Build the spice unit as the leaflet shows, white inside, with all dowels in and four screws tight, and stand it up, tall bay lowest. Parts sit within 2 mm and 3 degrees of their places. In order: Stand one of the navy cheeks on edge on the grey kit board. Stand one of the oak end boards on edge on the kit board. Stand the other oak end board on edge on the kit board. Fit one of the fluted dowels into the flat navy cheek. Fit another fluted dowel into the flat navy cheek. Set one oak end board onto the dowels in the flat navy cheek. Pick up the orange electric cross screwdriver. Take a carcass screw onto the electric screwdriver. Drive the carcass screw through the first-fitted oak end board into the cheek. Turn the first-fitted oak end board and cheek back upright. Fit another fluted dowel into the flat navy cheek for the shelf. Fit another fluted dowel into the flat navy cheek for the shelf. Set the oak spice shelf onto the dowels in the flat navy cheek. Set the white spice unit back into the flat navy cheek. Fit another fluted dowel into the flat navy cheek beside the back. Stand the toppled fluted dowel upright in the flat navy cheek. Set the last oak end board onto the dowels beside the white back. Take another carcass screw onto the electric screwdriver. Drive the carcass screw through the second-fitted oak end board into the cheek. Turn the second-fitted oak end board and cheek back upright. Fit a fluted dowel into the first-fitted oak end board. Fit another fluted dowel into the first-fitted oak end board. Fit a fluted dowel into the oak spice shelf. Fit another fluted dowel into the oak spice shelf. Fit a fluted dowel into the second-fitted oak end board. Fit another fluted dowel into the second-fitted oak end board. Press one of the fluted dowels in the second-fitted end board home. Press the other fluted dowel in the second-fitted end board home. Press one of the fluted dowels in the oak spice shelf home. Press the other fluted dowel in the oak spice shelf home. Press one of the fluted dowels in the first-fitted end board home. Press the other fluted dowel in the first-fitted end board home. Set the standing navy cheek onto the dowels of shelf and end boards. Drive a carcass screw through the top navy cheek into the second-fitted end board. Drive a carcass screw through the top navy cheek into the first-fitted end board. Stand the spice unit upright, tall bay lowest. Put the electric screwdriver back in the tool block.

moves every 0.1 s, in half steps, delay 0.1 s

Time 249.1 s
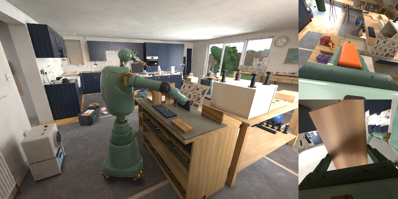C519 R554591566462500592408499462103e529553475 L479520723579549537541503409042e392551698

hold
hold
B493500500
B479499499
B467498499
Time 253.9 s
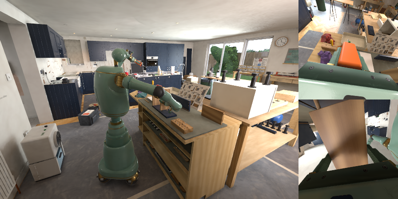C519 R541606560462500592408500462103e517562474 L466520716579549537541503409042e379551691

R498518498
R498522500
R498524500
R498526498
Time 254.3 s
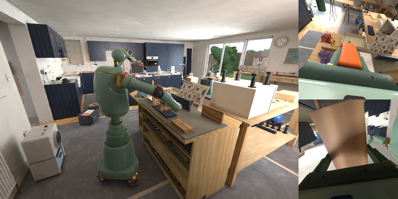C519 R541607559462499593407500462104e517563474 L466520716579549537541502409042e379551691

R498526498498500500500
hold
hold
hold
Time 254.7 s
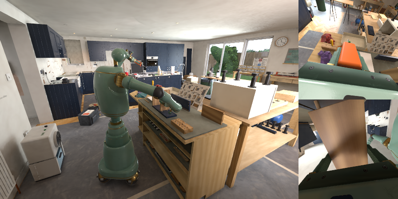C519 R541607560462498593407500462104e517564475 L465520716579549537541502409042e379551691

R498524498
R498526498
R498528498
R498530498
hold
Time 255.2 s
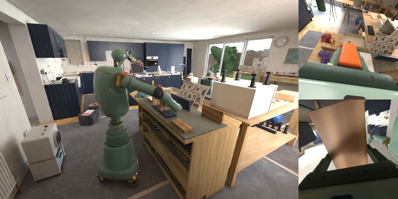C519 R541608560462498593407500462104e517564475 L465519716579549537541502409042e379551691

hold
R498530498
hold
R498530498
hold
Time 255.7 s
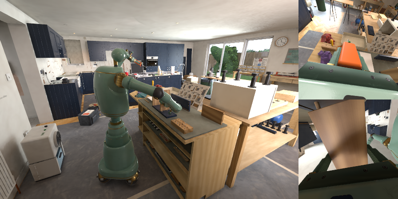C519 R541608560462497593407500462104e517564476 L465519716579549537541502409042e379551691

R498532498
hold
hold
hold
hold
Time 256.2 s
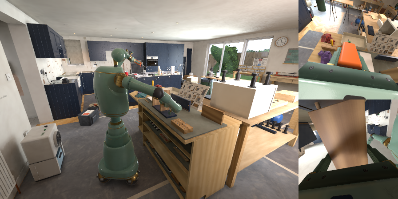C519 R541608560462497593407500462103e517565476 L465519716579549537541502409042e379551691

hold
hold
hold
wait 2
R504502500500500500500
